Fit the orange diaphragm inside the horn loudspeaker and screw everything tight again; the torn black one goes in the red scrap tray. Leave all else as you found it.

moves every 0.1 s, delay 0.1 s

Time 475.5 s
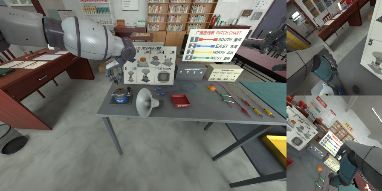C541 R615531335519591537503461592040t522517645i522599647m509554593e666553215 L453592399499600498593500464012t522460653i530429654m505425654e393504323

L500529502502520499500e485510495
L500523500501514499500e487511496
L500516499501509499500t501475491i499515494e488513497
L500513499e491515499
L500511499e494514500
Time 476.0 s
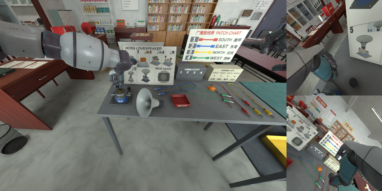C541 R615531335519591538503461592040t522517645i522599647m509554593e666553215 L454605401499600499576500435012t522460653i530429654m505425654e387510322

L500507500e496510500
Le498505500
Lt501473491i498516494m502513495
hold
Lt500475491i499514494m502512495
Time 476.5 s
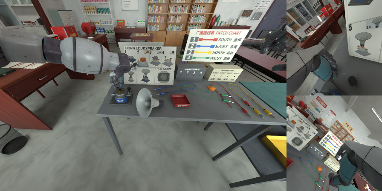C541 R615531335519591538503461592040t522517645i522599647m509554593e666553215 L454608401500600500576500435012t522460653i530429654m505425654e385514322

Lt500488497i500506498m501505498
Lt501500500i501500500m499500500
Lt501500500i500499500
Lt501500500i500499500m500499500
Lt500500499i499499500
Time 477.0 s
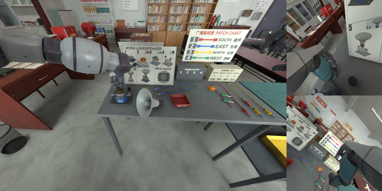C541 R615531335519591538503461592040t522517645i522599647m509554593e666553215 L454608401500600500576500435015t522462653i531428654m504424654e385514322

L500503500t500501499i500497500m501498499
Lt500505499i500492500m501494499
Lt500508500i499486500m501491500
Li499489500m501492501
Lt499502500i499495500m500498501
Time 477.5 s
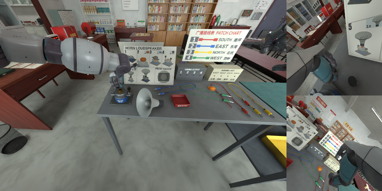C541 R615531335519591538503461592040t522517645i522599647m509554593e666553215 L454608401500600499576500435027t522467653i531420654m505417653e386515322

L500497500
L500494500500501500500t500498500m500502500
L500488500500507500500
L500483499500515500500t500502500i500499500m500498500
L503472493500522500500t500506500i500495500m500495500e479487483
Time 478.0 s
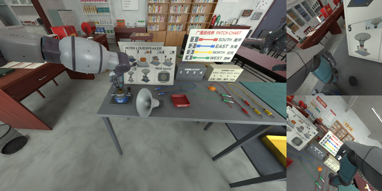C541 R615531335519591538503461592040t522517645i522599647m509554593e666553215 L454606401499600499573500432032t521468653i530415654m505416654e384514321

L506463483500525499500t500509500i500492500m500491500e472483476
L510461472500527499500t500510500i500489500m500490500e468489473
L514467462499529499500t500511500i500489500m500489500e463505472
L515478459499527499500t500511500i500489500m500489500e468508475
L513490462499522499500t500512500i500489500m500489500e475505479
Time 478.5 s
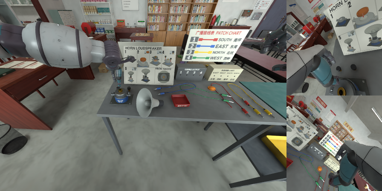C541 R615531335519591538503461592040t522517645i522599647m509554593e666553215 L458588390499600500534500406055t521480653i530404654m505404654e369509309

L512498469499518499500t500511500i500490500m500490500e481505484
L509503476499516499500e487505488
L505505486499514499500
L502506494499513499500
L500505499499509499500
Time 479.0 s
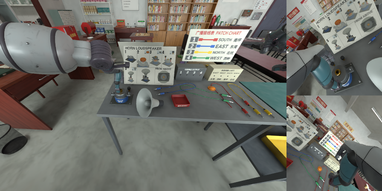C541 R615531335519591538503461592040t522517645i522599647m509554593e666553215 L463587375499600500501500400082t521494653i530391654m505391654e359512301

hold
L500501501500501499500
hold
L500500500500500500500
hold
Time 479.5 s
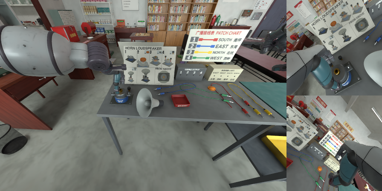C541 R615531335519591538503461592040t522517645i522599647m509554593e666553215 L463588375500600500492500400083t521494653i530391654m505390654e357513300

hold
L501509501
L501518502t500497500i500502500m500502500
L501521502e501507504
L500519502e503504504
L500516500
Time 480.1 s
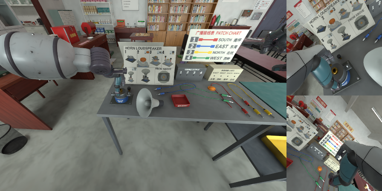C541 R615531335519591538503461592040t522517645i522599647m509554593e666553215 L464594376499600499492499400080t521492653i530392654m505392654e358516301

L500512499
L500506500
hold
hold
Lt500497500i500503500m500502500
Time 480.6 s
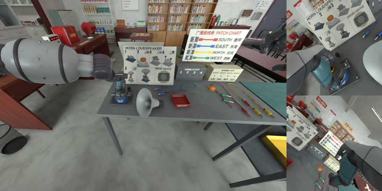C541 R615531335519591538503461592040t522517645i522599647m509554593e666553215 L464599376500600500492500400078t521491653i530392654m505392654e359517302

Lt500494500i500506500m500505500
Li500506500
Lt500501500i500505500m500505500
Lt500493500i500505500m500502500
Lt501477498i500514499m500506499
Lt503460493i500523497m501510498
Lt503457491i499526496m501512497
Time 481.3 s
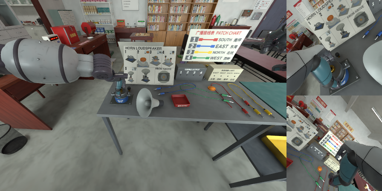C541 R615531335519591538503461592040t522517645i522599647m509554593e666553215 L464599376500600500492500400069t521487653i530398654m505398654e359517302

L500500500t503459492i499527496m501514498
Lt502464494i499524497m500512498
Lt502470495i500521497m500510498
Lt501476497i500516499m500508499
Lt501483498i500512499m500505499
R498501501 Lt500489500i499508500m500503500
R489504503500501501500 L500496500t500490500i499507500
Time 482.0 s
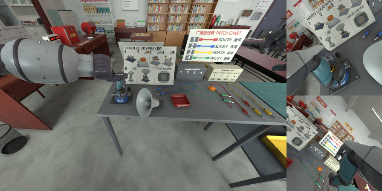C541 R615531335519591538503461592040t522517645i522599647m509554593e666553215 L464599376500600500492500400068t521486653i530398655m505398655e359517302

R477509506501501503500 L500491500t501487499i499508499
R462514510501502504500 L500486501t501480498i500513499m501506499
R451518512501503505500 L499483500t502470495i500519497m501510498
R442520515502503506500 L496475501t502468495i500521497m501511498e496490493
R439521515502503507500 L489470502502499500500t502469495e492490488
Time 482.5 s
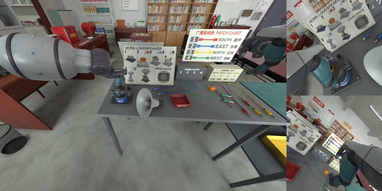C541 R597538340514591539509460591040t522517645i522599647m509554593e662562230 L463593376499600500492499400067t521486653i530398654m506398655e358516301

R438521515501503507500 L473475503504497501500t502472496i499519498m500510498e484496480
R438522515501503506500 L458484504506495502500t502474496i499517498m500509498e475507472
R437521515501504506500 L447489507508495502500t502476497i499516499e468522465
R437522515501504507500 L441492507508494502500t502477498i499515499m500508499e467527461
R437520515500503506500 L438492507509493502500t502478498e470520458
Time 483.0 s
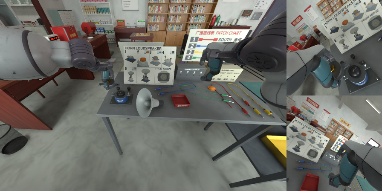C541 R564549349505591541520459589040t522517645i522599647m509554593e645576261 L444582379497599510499510400067t521486653i530398655m506398654e348517289

R438520515499503505500 L439491507509494502500m500507499e474516458
R438518516497504505500 L440490507509494502500e476517458
R438516516494504504500 L441491507509494502500t502476497m501508499e480518461
R441513516492504502500 L449494506508495501500e485515466
R445510515492504501500e455481540 L458495505507495501500
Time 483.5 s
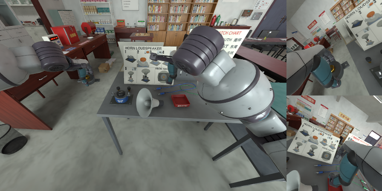C541 R531559358498594535530467590040t522517645i522599647m509554593e618584288 L411578384492597525510525404067t521486653i530398655m506398655e334528267

R447509514491504501500e471454537 L466495504506496501500
R447507515490504501500e475441535 L471495503505497501500
R444507516489504501500e466443533 L475495502504498501500
R439509517488504501500e454452531 L480497502503498500500
R436511518488504500500e446458528 L486499502503498500500
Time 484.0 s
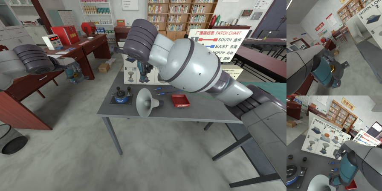C541 R501565366500598518538484591040t522517645i522599647m509554593e597563309 L394575386489594533515534407067t521486653i530398655m506398655e329533256

R437516517488504500500e446456523 L493500501
R442521516491505501500e453453516
R451527513494505501500e461459510
R461531510497504502500e468468506
R472531507499504502500e476474503
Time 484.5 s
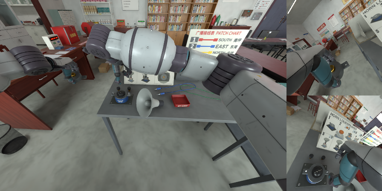C541 R471576374502600500547499588040t522517645i522599647m509554593e570539321 L392575387489593534516536408067t521486653i530398655m506398655e328534253

R481527505500504501500e483482501
R490521502500503501500e489495501
R497514501500503501500e495504501
R500507500e501504500
hold
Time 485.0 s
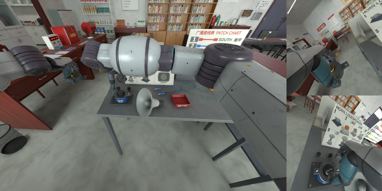C541 R464588376501600500552500585040t522517645i522599647m509554593e560532322 L392575387489593534516536408067t521486653i530398655m506398655e328534253

hold
hold
hold
R502509498
R503518496
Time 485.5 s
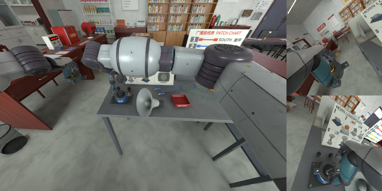C541 R464588376500600500552500585040t522517645i522599647m509554593e560533322 L392575387489593535516536408067t521486653i530398655m506398655e328534253

R502523496
R501522498 L500499500
R500518499e501508500
R500515499e500505500
R500511499e500504500
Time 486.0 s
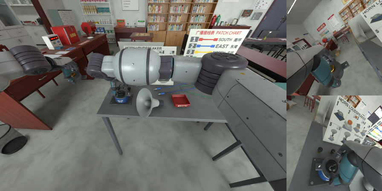C541 R465599375501600500552500585040t522517645i522599647m509554593e561538322 L392575387489593534516536408067t521486653i530398655m506398655e328534253

R500508500
R500504500
hold
hold
R500506500t501502497i501498497
R500508500t502505492i502495492
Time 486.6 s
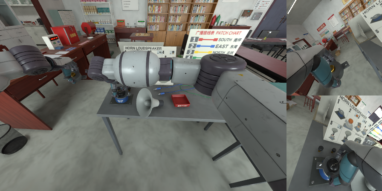C541 R465601375500600500552500585040t522517645i522599646m509554593e561540322 L392575387489593535516536408067t521486653i530398655m506398655e328534253

R501510501500500500500t502505492i502495492
R501508501t501505492i501496492
R500505500t500503498i500500499
R500504500t499502502i500498501m500500499
Rt500504503i500495502m500500496
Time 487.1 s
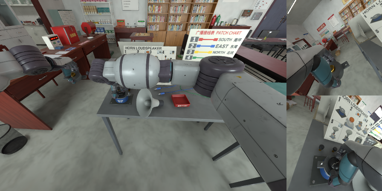C541 R464604375500600500552500585031t524523636i524595637m509554593e561541322 L392575387489593535516536408067t521486653i530398655m506398655e328534253

Rt500506502i501492501
R501503501t500506500m500500496
R501502500t500507498i501492497m500500496
R500500500i501493497m500500496 Lt503477497
R500497500
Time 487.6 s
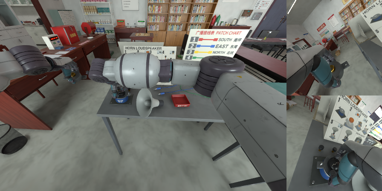C541 R465603375500600500553500585030t523523638i524592638m509555587e561541322 L392575387489593535516536408067t521486653i530398655m506398655e328534253

R500493500i501494498m500500496
R500490500
R500488500t501508498m500500496
R500487500e500491500
R500492500m500501497e500492500
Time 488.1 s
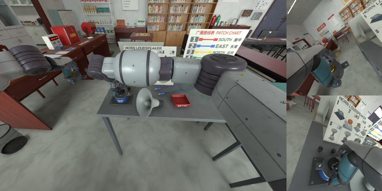C541 R465599375500600500552500585030t523523637i524592638m509555581e561539322 L392575387489593535516536408067t523486653i530398655m506398655e328534253

R500497500
hold
Lt501478497m500507499
R500498500
R503489500500501500500
R506477499500502500500
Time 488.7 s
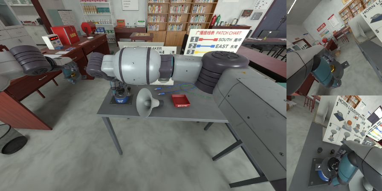C541 R465597375500600500552500585031t523523637i524593638m509556579e561537322 L392575387489593535516536408067t523486653i530398655m506398655e328534253

R513464499500503500500e510471498 Lt500478498
R522455499501503500500e518455495
R531450499503503501500e528452491
R539453497505503502500e537451486 Le500498500
R551467496510503503500e551464482
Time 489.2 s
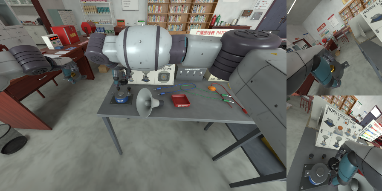C541 R474578374500600503556498583031t523523637i524593638m509556579e569521319 L392575387489593535516536408067t522486653i530399655m506398655e328534253

R559482495515503503500e563484479
R564493494517503504500e566500477 Lt501477497
R565499494516503504500e567504473
R564500495510503503500e561505471
R564502496503503501500e556506469
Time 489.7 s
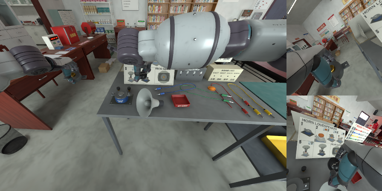C541 R504568372494596529561481577031t523523637i524593638m509556579e601513307 L392575387489593535516536408067t521486653i530399655m506398655e328534253

R563500499495503499500e550501468
R564501500487503498500e542499469
R563502501482503497500e534497472
R561508501481503496500e528500476
R554520501484503496500e522508482
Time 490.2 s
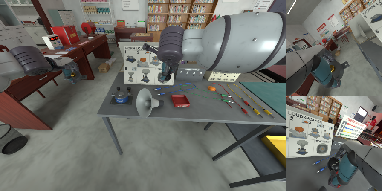C541 R538570370496598517565489575031t523523637i524593638m509556579e626514290 L392575387489593535516536408067t521486653i530399655m506398655e328534253

R546535500489503497500e518514486
R535543499495503498500e516519489
R525542499t502507499e513520491 Lt502478498
R517537499500502500500e509518494
R513531499500502500500e506515496
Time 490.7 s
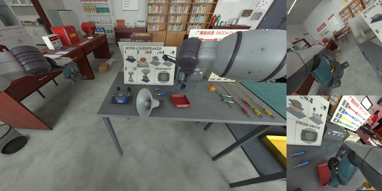C541 R561587369500600500568500573031t524523637i524593638m509556579e636521282 L392575387489593535516536408067t521486653i530399655m506398655e328534253

R507522499500502500500
R503516499
R501509499500501500500
hold
R500499500
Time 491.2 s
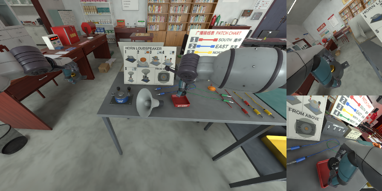C541 R564598368500600500570501571031t525523637i524593638m509556579e637527281 L392575387489593535516536408067t522486653i530399655m506398655e328534253

hold
hold
hold
R500510498
R501521496
R502527496e501511500
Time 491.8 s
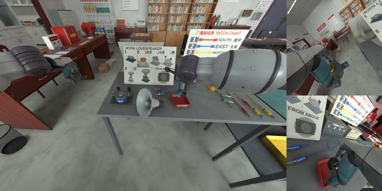C541 R565601368500600500570500571031t525523637i524593638m509556579e638528282 L392575387489593535516536408067t522486653i530399655m506398655e328534253

R502525497e501509500
R501520498501500500500e501508500
R500516498
R500511499
R500508500t500506499i500496499
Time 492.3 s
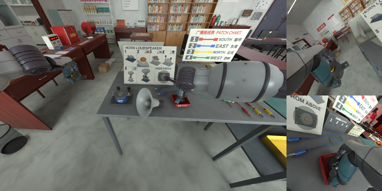C541 R565611366500600500571500571031t525523637i524593638m509556579e638532282 L392575387489593535516536408067t522486653i530399655m506398655e328534253

R500504500t500502500i500498500
Rt500500501i500500501
Rt500499502i500500502
Ri500501502
Rt498499502i499501503
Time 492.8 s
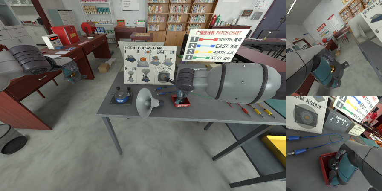C541 R565612366500600500571500571033t524521639i524594639m509556579e638534282 L392575387489593535516536408067t522486653i530399655m506398655e328534253

Rt498499503i499501504
Rt497499503i499501503
Rt499499502i500501502
R500501500t499498502
R500499500t500498502
R500498500
R500496500t501499501
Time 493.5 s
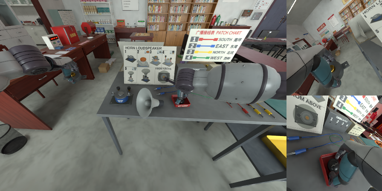C541 R565612366500600500571500571036t522519643i523596644m509556579e638534282 L392575387489593535516536408067t522486653i530399655m506398655e328534253

R500494500t501501499m500499503
R500493500i500501499m500499507
R500490500t500500498m500498509
R500487500m500499509e500490499
R500490500m500500507e499491500
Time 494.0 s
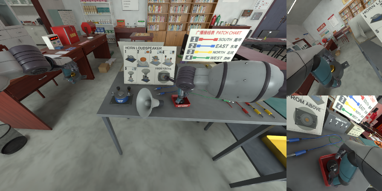C541 R565609366500600500571500571036t523519643i523596643m509554585e638532281 L392575387489593535516536408067t522486653i530399655m506398655e328534253

R500496500e501497499
hold
hold
R501490500500505500500t499498503i499502503m500500501
R504478502500510500500
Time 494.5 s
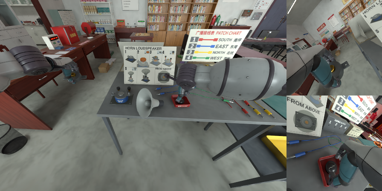C541 R565607366500600500571500571036t523519642i523597643m509554592e638531281 L392575387489593535516536408067t522486653i530399655m506398655e328534253

R513468507500512500500i499502503
R525464512501512499500e502484496
R538465517507512498500e508484489
R546470520512513497500e511489485
R551482521518513496500e515500482 Le500499500
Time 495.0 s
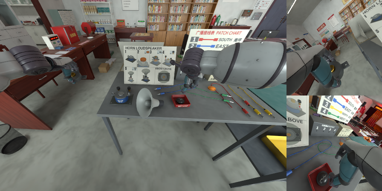C541 R575591371501600505583496555040t522517645i522600647m509554593e639524279 L392575387489593535516536408067t522486653i530399655m506398655e328534253

R552493523521512496500e516506481
R554503524516511498500e514513484
R556500527509511500500e508505490
R557502528497512503500
R556500530488512506500
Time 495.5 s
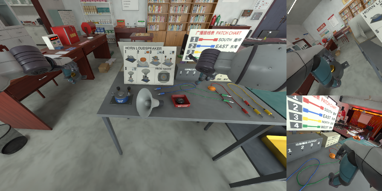C541 R604586385509595530593482532040t522517645i522599647m509554593e645526271 L392575387489593535516536408067t522486653i530399655m506398655e328534253

R552504529483511507500e484498520
R548509527483511506500e478498526
R543515523488511504500
R537521519493510502500
R528523514497510500500
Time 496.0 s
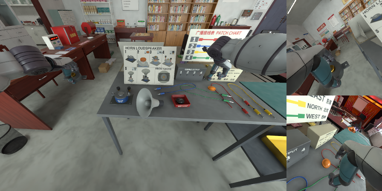C541 R631590397500600503599499513040t522517645i522599647m509554593e637527282 L392575387489593534516536408067t522486653i530399655m506398655e328534253

R519522510499509499500
R510518505500508499500
R503513502501507499500
R499507500501504499500
hold
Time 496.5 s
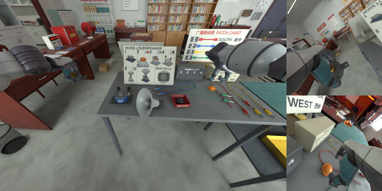C541 R641600402499600500600501497040t522517645i522599647m509554593e631533289 L392575387489593534516536408067t522486653i530399655m506398655e328534253

hold
hold
hold
R500509500e499501501
R500518500e498506503
